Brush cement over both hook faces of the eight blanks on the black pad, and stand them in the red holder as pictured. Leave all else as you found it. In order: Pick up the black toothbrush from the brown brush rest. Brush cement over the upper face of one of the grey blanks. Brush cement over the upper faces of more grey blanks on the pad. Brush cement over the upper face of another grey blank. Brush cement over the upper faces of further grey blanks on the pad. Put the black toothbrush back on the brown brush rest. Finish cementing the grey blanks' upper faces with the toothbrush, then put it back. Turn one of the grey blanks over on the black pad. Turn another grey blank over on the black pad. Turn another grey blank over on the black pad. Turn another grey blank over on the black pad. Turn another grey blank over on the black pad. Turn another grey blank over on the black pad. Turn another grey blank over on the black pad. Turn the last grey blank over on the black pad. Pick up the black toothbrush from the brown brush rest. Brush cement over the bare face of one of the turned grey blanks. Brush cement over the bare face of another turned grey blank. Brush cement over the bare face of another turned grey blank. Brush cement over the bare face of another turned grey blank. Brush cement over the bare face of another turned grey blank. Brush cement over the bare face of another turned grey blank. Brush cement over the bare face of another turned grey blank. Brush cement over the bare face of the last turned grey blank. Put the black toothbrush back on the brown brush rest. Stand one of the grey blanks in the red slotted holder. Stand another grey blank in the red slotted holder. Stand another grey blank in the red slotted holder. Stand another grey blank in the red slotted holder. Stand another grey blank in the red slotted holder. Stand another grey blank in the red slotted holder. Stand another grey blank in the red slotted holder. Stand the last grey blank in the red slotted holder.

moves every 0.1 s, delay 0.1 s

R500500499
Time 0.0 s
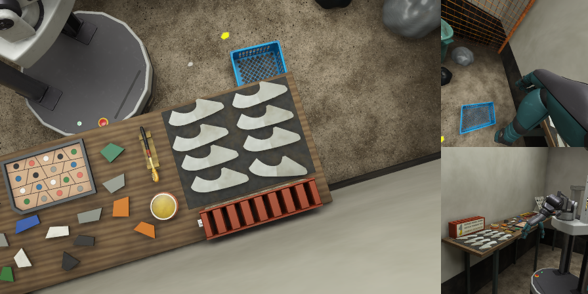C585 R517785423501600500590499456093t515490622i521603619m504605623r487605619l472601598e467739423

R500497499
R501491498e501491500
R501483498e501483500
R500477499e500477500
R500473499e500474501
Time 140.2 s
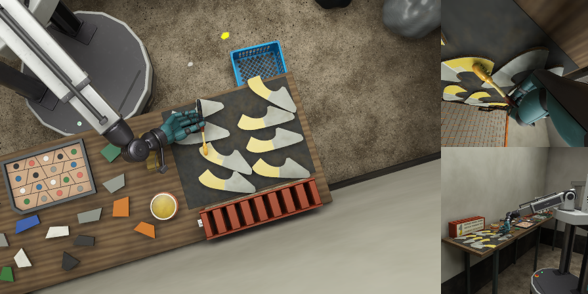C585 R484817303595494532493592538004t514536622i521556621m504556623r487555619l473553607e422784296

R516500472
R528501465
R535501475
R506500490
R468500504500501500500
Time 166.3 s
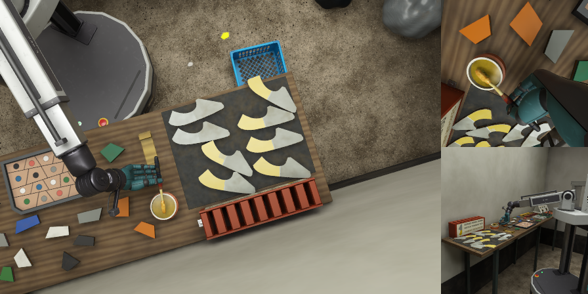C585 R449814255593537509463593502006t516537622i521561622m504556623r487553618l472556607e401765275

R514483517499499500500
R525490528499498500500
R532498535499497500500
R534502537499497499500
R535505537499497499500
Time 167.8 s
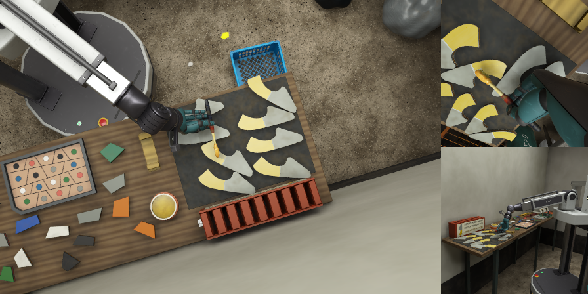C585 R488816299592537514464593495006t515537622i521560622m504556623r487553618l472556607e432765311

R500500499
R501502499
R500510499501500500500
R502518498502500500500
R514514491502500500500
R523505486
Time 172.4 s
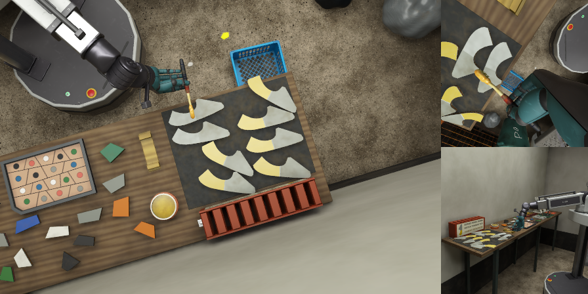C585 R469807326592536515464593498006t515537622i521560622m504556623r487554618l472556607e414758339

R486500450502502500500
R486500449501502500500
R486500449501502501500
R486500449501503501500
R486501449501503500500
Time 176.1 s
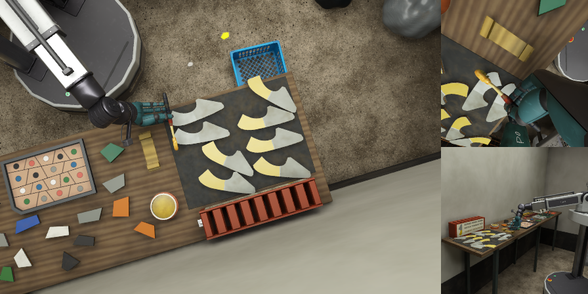C585 R456814306592536515464593500006t515537622i521560622m504556623r488555618l472556607e404764319

R502505511500500500500
hold
hold
hold
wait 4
R501510499499499500500
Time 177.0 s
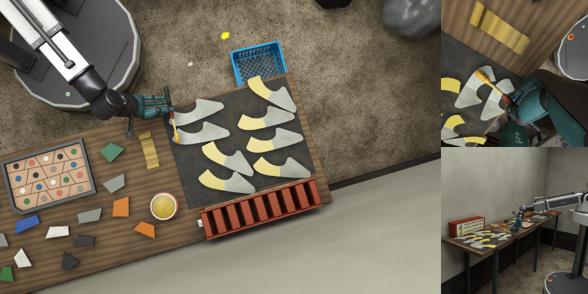C585 R457816310592536515464593500006t515537622i521560622m504556623r488555619l472556607e404766325

R501518503498499500500
R500513519
R502504530
R514500510
R528500484
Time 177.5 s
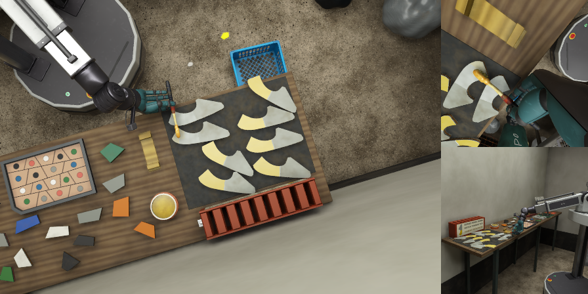C585 R457821317592536515464593497006t515537622i521560622m505556623r488555619l472556607e404770332

R542501484
R543501496
R510500494
R470499487
R450499492
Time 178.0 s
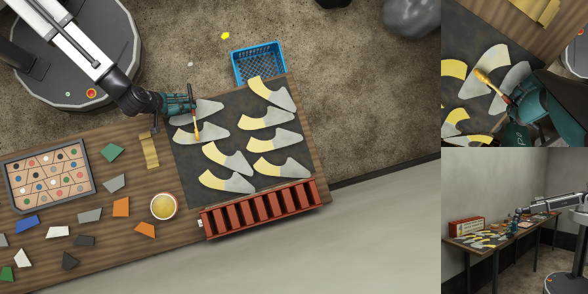C585 R470821311592536515464593498006t515537622i521560622m504556623r488556619l472556607e414770325

R452500504
R479500518
R508500525
R532501509500500501500
R544501488
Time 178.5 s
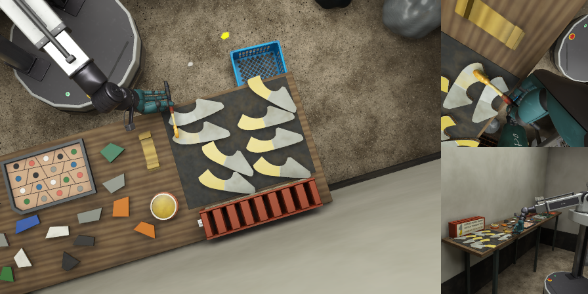C585 R459821317592536515464593497006t515537622i521560622m504556623r488556619l472556607e408770331

R543501481
R531500485
R496500489
R466500492
R469500495
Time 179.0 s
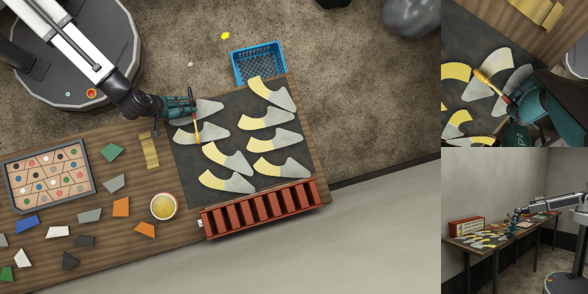C585 R472821310592537515463593497006t515537622i521560622m504556623r488556619l472556607e418770324

hold
hold
R501500500t501513495i500497499
R497500501
R481500505
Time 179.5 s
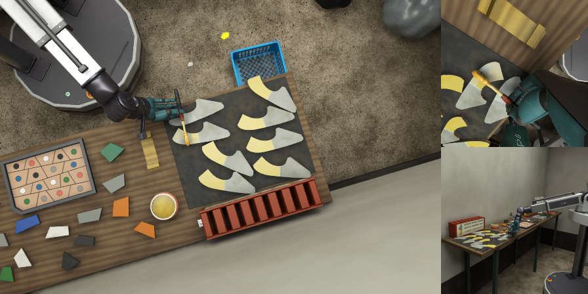C585 R464821309592536515464593497006t515537622i522560622m504556623r488556619l472556607e411770323

R468500512
R483499522
R510500526
R533501508
R544501487
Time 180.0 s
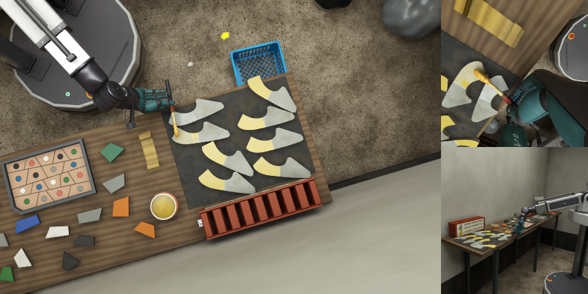C585 R458821317592536515464593497006t515537622i522560622m505556623r488556619l472556607e405770332

R543501479
R531500482
R496500488
R462500494
R448499502
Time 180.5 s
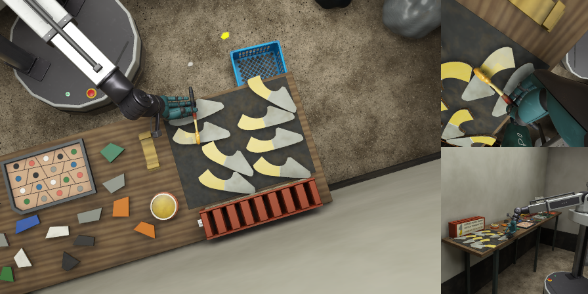C585 R470821310592537515463593497006t515537622i522560622m505556623r488556619l472556607e414770324

R455500511
R481500521
R510500525
R533501508
R544501487
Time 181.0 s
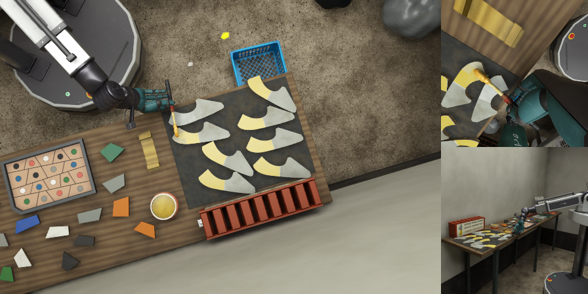C585 R460821318592536515464593497006t515537622i522560622m505556623r488556619l472556607e409770331

R540501482
R526500488
R493500492
R462500494
R451500500
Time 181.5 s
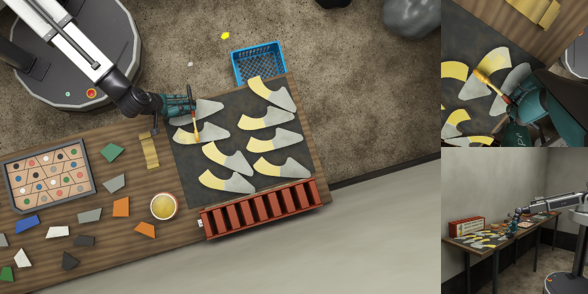C585 R471821311592537515463593497006t515537622i522560622m505556623r488556619l472556607e418770325

R456497506
R469486504t502513495m500491496
R480476495
R490478474501501501500
R497487456502502501500
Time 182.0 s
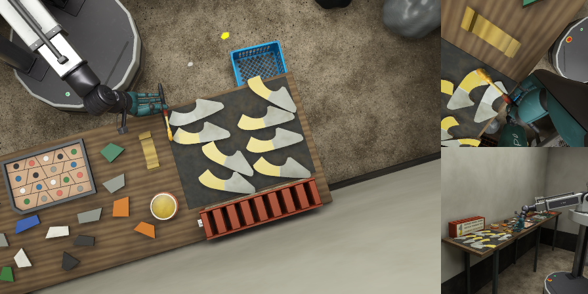C585 R451815311592536515464593497006t517537622i522561622m504555622r488556619l472556607e399765327

R499492446502503500500
R500494446502503500500
R500494446
R499494447501502500500t499513495m500493497
R499494447501503500500
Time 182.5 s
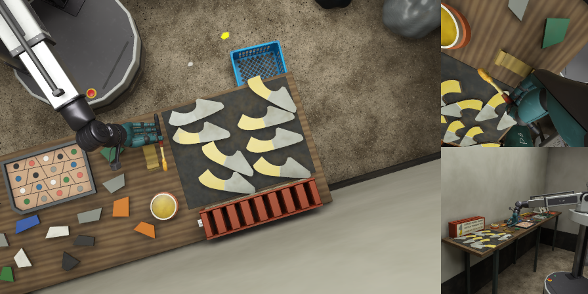C585 R449810284592537513463593502006t517537622i522561622m504555622r488556619l472556607e400761302

R500496448501503500500
R500501452501503500500
R500508460501502500500
R501515475
R501518487500501500500
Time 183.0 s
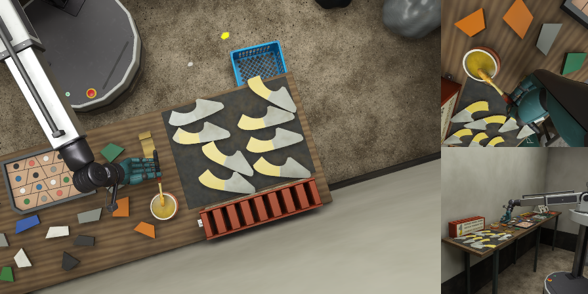C585 R448810258593537510463593506006t516537622i522561622m503555623r488556619l472556607e401762277

R500512496
hold
hold
hold
R501500500
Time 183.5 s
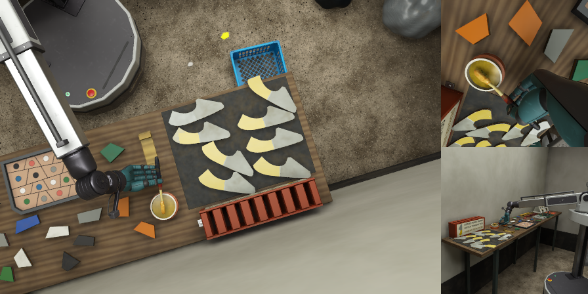C585 R449815255593536509463593506006t515537622i522561622m503556623r488556619l472556607e401766274

hold
R501494501
R501483504
R502480516500500501500
R505486533499499501500
R508493546498498500500
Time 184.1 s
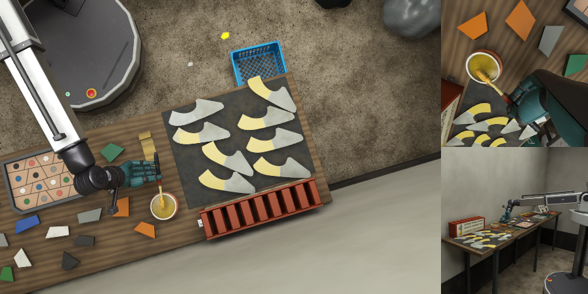C585 R449808260592537509462592506006t515538622i522561622m503556623r488556619l472556607e401761277

R509500551498497499500
R509504553498497500500
R509505553499497500500
R509506553499497500500t499512495m501491495
R509506553499497500500
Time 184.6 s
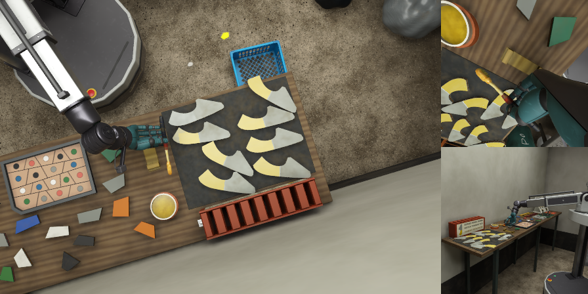C585 R454810291592537513462593500006t515538622i522561622m503556623r488556619l472556607e404761309

R509506551499497500500
R509510550499498500500
R508512544
R506511532500499500500
R503508519
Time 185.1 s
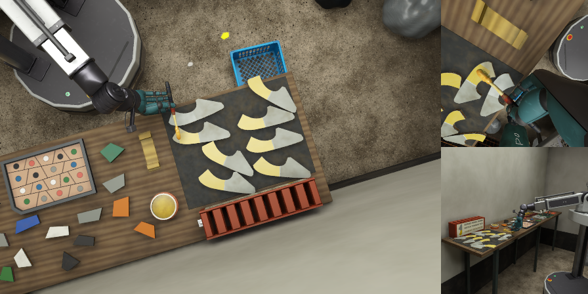C585 R458814314592537514463593498006t515537622i522561622m503555622r488556619l472556607e406763328

R502504507
hold
hold
hold
R501510499497499500500
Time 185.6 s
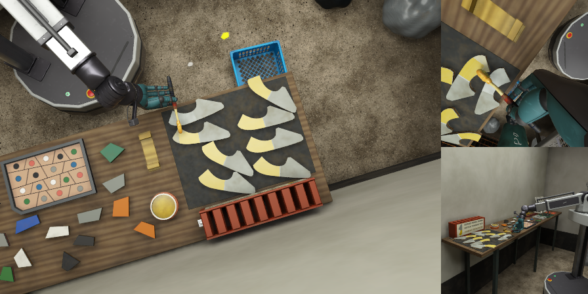C585 R459816318592537515463593498006t515537622i522561622m503555622r488556619l472556607e406765332

R500519498495499500500
R496515493496500501500
R492504487
R492500482
R495500482
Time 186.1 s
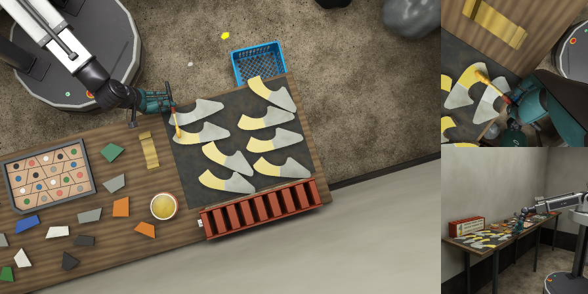C585 R456821313591539513462592492006t515537622i522561622m503556622r488556619l472556607e404769330

R500501496
R504500513
R508500522
R510500520
R503500503
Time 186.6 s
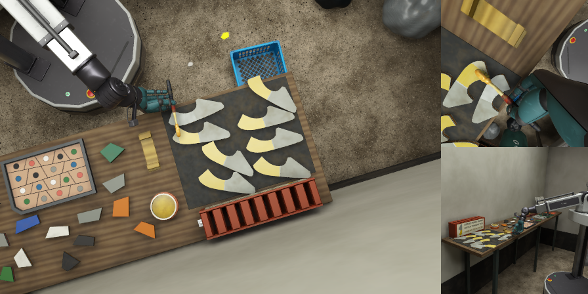C585 R458821317591539513462592492006t515537622i522561622m503556622r488556619l472556607e405769332

R493500486
R491501478
R495501480
R500500493
R502498506
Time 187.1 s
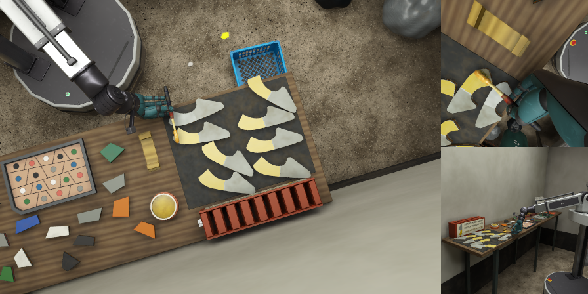C585 R456821311591539514462592492006t515537622i522561622m503556622r488556619l472556607e404769328

R503487510
R502476505
R499479485501501500500
R496487464502502500500
R494493453
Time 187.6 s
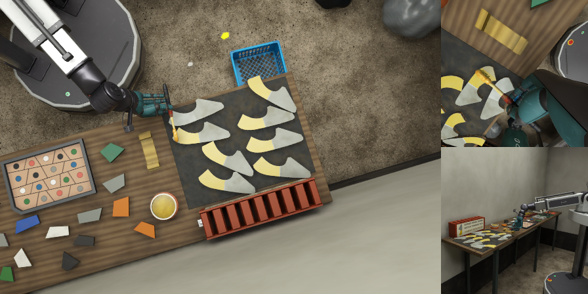C585 R455812306591539512462592494006t515537622i522561622m503556622r488556619l472556607e404762324

R494494451501502500500
R495495453501502500500
R494495453501502500500
R494495452501503500500
R494495452501503500500
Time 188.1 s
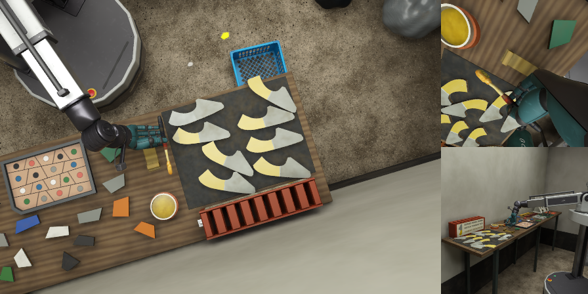C585 R452809282592539511461592497006t515537622i522561622m503556622r488556619l472556607e403761305

R494495453501502500500
R494496454501502500500
R496503460501502500500
R497511468
R499516480500501500500
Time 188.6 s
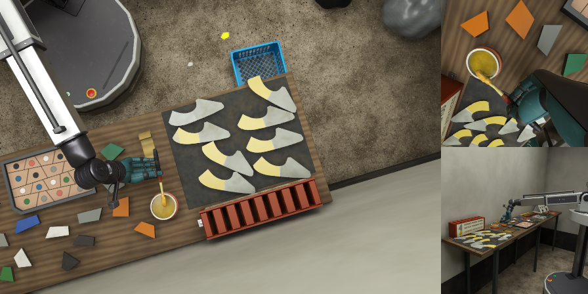C585 R449810257592538509461592501006t515537622i522561622m503556622r488556619l472556607e402761278

R501517491
R501511497
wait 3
Rt499513495i499496499m502491496
hold
R501500501
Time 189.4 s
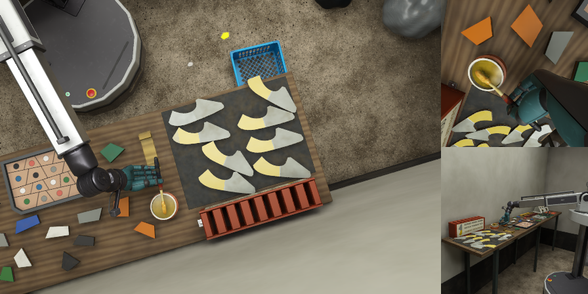C585 R449814254592538508461592501006t515537622i521561622m503556622r488556619l472556607e402765276

hold
hold
hold
R500489502500500501500
R501480508
R503483525
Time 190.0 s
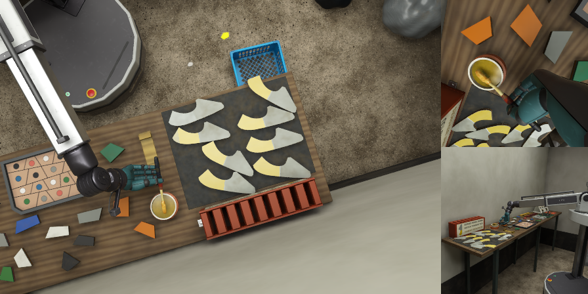C585 R449813255592539508461592501006t515537622i521561622m504556622r488556619l472556607e402764276

R506490540499499500500
R508497549498498500500
R509502552498497500500
R508505552499497500500
R508505552499497500500
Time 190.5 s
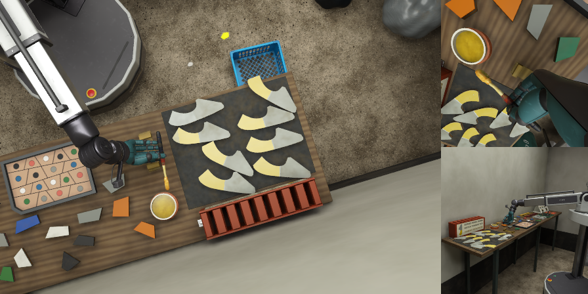C585 R452808276591539509461592498006t515537622i521561622m504556622r488556619l472556607e403759297

R508505552498497500500
R508506551499497500500
R508509550499497500500
R508511547
R507511537
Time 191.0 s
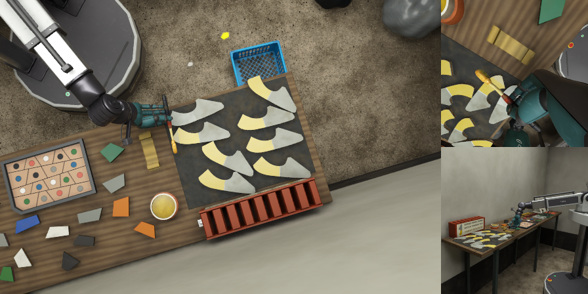C585 R456812305591540512461592493006t515537622i521561622m504556622r488556619l472556607e405762323

R505510524
R502506512
R501502503
hold
hold
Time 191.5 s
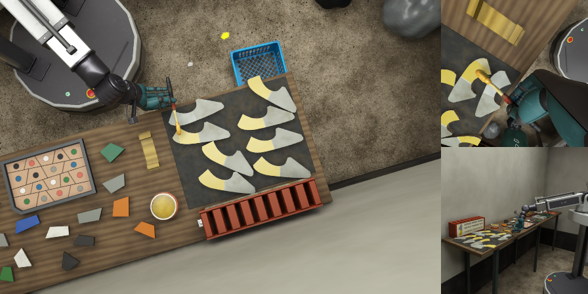C585 R458816317591540513461592493006t515537622i521561622m504556622r488556619l472556607e406765333

hold
hold
R500500499
R500500498
hold
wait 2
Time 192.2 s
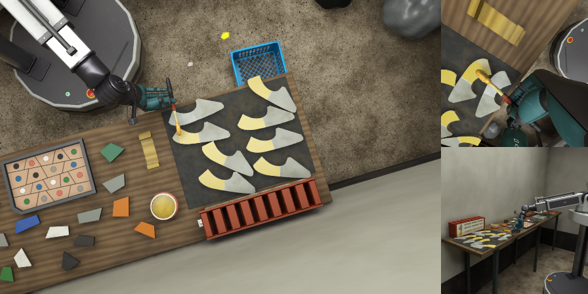C585 R458816316591540513461592493006t515537622i521561622m504556622r488556619l472556607e406765333

R500512500503500498500
R500521498505500498500
R497515493504500499500
R493505488
R494501485
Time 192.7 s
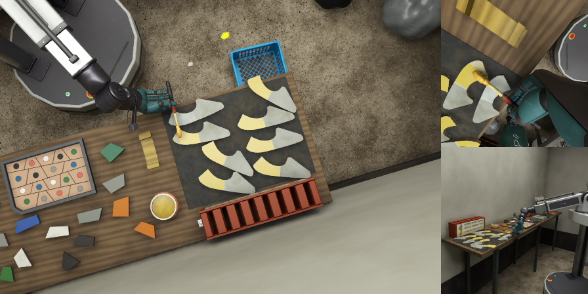C585 R457821314592537515463593498006t514537622i521560622m504556623r488556619l472556607e404770329

R497500486
R501500498
R503500511
R506500517
R507500515
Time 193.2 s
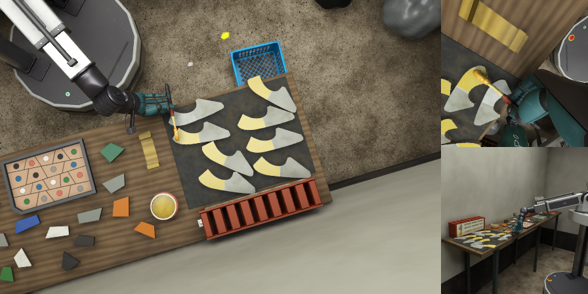C585 R457821315592537515463593498006t514537622i521560622m504556623r488556619l472556607e405770329

R501501501
R495501488
R494500482
R497500485
R500500496
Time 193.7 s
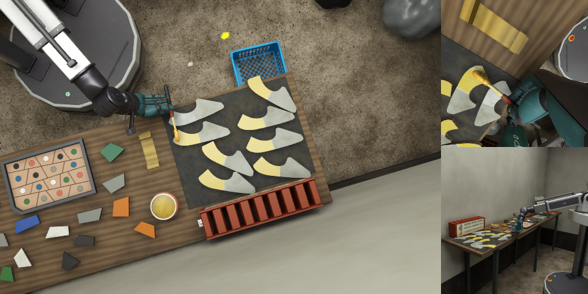C585 R456821311592537515463593498006t514537622i521560622m504556623r488556619l472556607e404770327

R502498507
R503487510
R502477505
R499478485501501500500
R496486464502502500500
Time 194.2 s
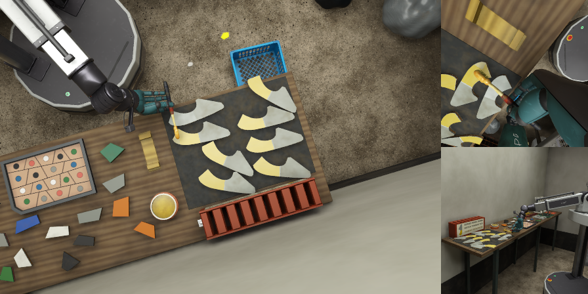C585 R456814311592537515463593498006t514537622i521560622m504556623r488556619l472556607e404764326

R495492453501502500500
R494495452501502500500
R494495452501502500500
R494495452501502500500t501513495
R494494453501502500500
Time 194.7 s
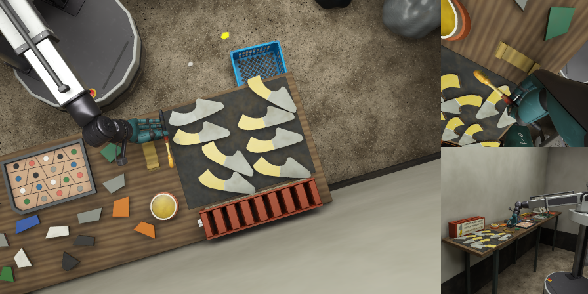C585 R453810288592537513463593502006t514537622i521560622m504556623r488556619l472556607e403762307

R494494452501503500500
R494495452501503500500
R495496454501502500500
R496503461501502500500
R497511468
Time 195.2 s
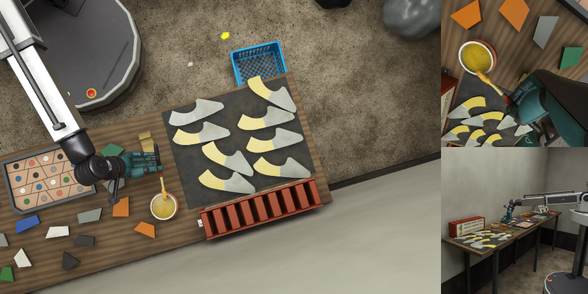C585 R449808262592537510463593505006t515537622i521561622m504555622r488556619l472556607e401760283

R499516480
R500516490
R501511497
hold
hold
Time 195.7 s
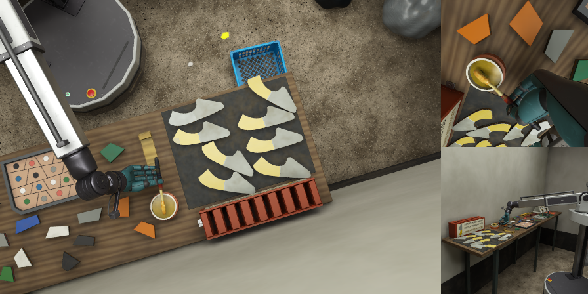C585 R449815254593536509463593506006t515537622i521560622m504556623r488556619l472556607e401766274

hold
hold
R500490502500501501500
R500481507
R500481521500498501500t499514495
R500487534500496500500
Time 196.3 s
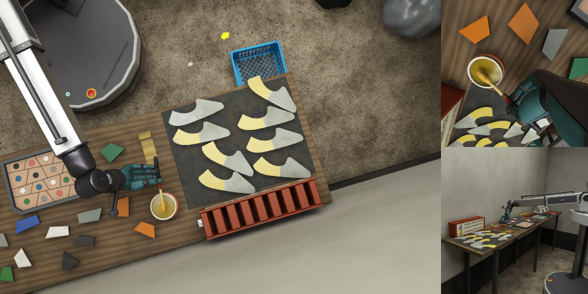C585 R449810257592537509462592506006t515537622i521561622m504555622r488556619l472556607e401761278

R501494544499494500500
R501501547499493500500
R501504548499493500500
R501504549499493499500
R501504549499493499500
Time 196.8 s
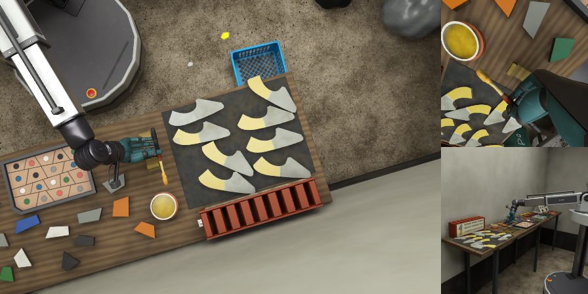C585 R449808279591538517462592501006t515537622i521561622m504556623r488556619l472556607e401760295

R501505550499493500500
R501505549499493500500
R501505548499493500500
R501508546499495500500
R502511544500496500500
